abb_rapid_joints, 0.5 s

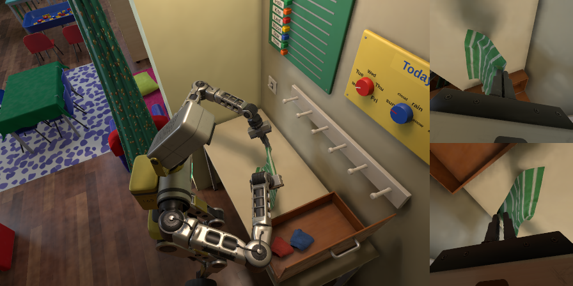R joints 80 25 -87 109 -121 69 -6, 457 22 206, 38 33 -86, -92 2 -40, 10. L joints 91 75 -100 112 91 -52 120, 462 275 206, 36 -35 -86, 92 -2 39, 2. Torso joints 398. Base. Camera 288 -614 1284, -7 66 -75, 99 -4 -12
T_ROB_R: MoveAbsJ [79.6,25.1,-87.2,108.6,-120.6,69.3,-6.1], vmax, fine, tool0;
T_ROB_R: g_MoveTo 9.8;
T_ROB_L: MoveAbsJ [90.9,74.6,-99.7,111.8,90.9,-51.7,120.2], vmax, fine, tool0;
T_ROB_L: g_MoveTo 2.0;
Set_torso [397.7];
Set_base [0.0,0.0,0.0];

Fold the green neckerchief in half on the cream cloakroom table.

T_ROB_R: MoveAbsJ [73.5,20.1,-89.3,86.7,-119.0,57.7,-20.8], vmax, fine, tool0;
T_ROB_R: g_MoveTo 5.6;
T_ROB_L: MoveAbsJ [81.5,59.5,-99.8,89.0,96.0,-44.8,109.8], vmax, fine, tool0;
T_ROB_L: g_MoveTo 0.0;
Set_base [-0.1,0.0,0.0];
